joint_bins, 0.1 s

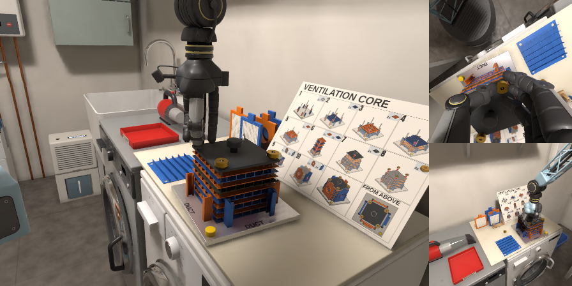R joints -2 16 -13 127 6 38 -53, 545 -87 179, 0 0 -100, 80 60 0, 21, tips 0 -19 175, 30 12 176, 0 25 179, -30 13 176. Torso joints 530. Base. Camera 92 -519 402, 71 60 -36, 65 -76 3

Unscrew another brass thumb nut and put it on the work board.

135 128 135 128 125 127 97 10 128 128 128 128 128 128 128 128 128 128 128 128 128 128 128 128
